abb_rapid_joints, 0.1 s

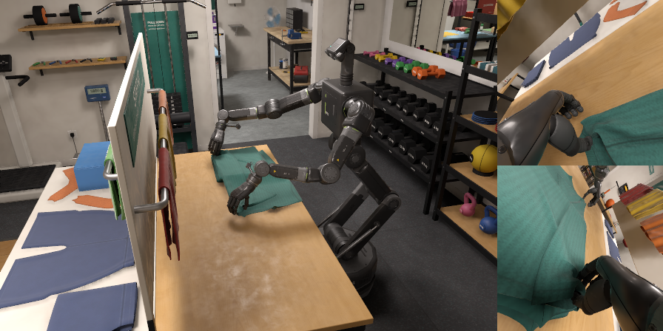R joints 62 25 -31 30 82 -70 -103, 656 -292 858, 34 2 -94, 16 98 8, 16, tips 15 32 124, 21 64 125, 4 62 125, -13 59 122, -28 61 109. L joints 39 23 -22 72 14 -64 28, 631 306 833, 7 0 -100, -97 -24 -7, 50, tips 15 -14 124, 21 -79 125, 4 -79 126, -13 -80 121, -27 -81 109. Torso joints 327. Base. Camera 869 1871 1837, -17 -88 -44, -98 20 -3
T_ROB_R: MoveAbsJ [61.7,24.7,-31.3,30.2,82.3,-70.1,-103.0], vmax, fine, tool0;
T_ROB_R: g_MoveTo 16.3;
T_ROB_R: Set_thumb [15.5,31.7,123.7];
T_ROB_R: Set_index [20.7,64.2,125.1];
T_ROB_R: Set_middle [4.0,61.8,124.8];
T_ROB_R: Set_ring [-12.6,58.6,121.6];
T_ROB_R: Set_little [-27.8,60.5,109.2];
T_ROB_L: MoveAbsJ [38.8,23.5,-22.1,71.9,14.3,-64.4,28.4], vmax, fine, tool0;
T_ROB_L: g_MoveTo 50.0;
T_ROB_L: Set_thumb [14.9,-14.2,124.2];
T_ROB_L: Set_index [21.0,-79.4,125.3];
T_ROB_L: Set_middle [3.6,-79.1,125.8];
T_ROB_L: Set_ring [-12.6,-80.0,121.5];
T_ROB_L: Set_little [-27.5,-81.5,109.0];
Set_torso [326.7];
Set_base [0.0,0.0,0.0];

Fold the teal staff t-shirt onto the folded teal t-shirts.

T_ROB_R: MoveAbsJ [61.7,24.8,-31.3,30.5,82.3,-70.1,-102.8], vmax, fine, tool0;
T_ROB_R: g_MoveTo 16.9;
T_ROB_R: Set_thumb [15.5,31.1,123.8];
T_ROB_R: Set_index [20.7,63.8,125.5];
T_ROB_R: Set_middle [4.0,61.3,124.8];
T_ROB_R: Set_ring [-12.6,58.5,121.6];
T_ROB_R: Set_little [-27.8,60.0,109.2];
T_ROB_L: MoveAbsJ [38.9,23.5,-22.1,71.8,14.4,-64.5,28.3], vmax, fine, tool0;
T_ROB_L: Set_thumb [14.9,-14.1,124.3];
T_ROB_L: Set_index [21.1,-79.7,125.3];
T_ROB_L: Set_middle [3.0,-78.4,126.4];
T_ROB_L: Set_ring [-12.6,-80.2,121.5];
T_ROB_L: Set_little [-27.7,-81.9,109.3];
Set_base [-0.2,0.0,0.0];
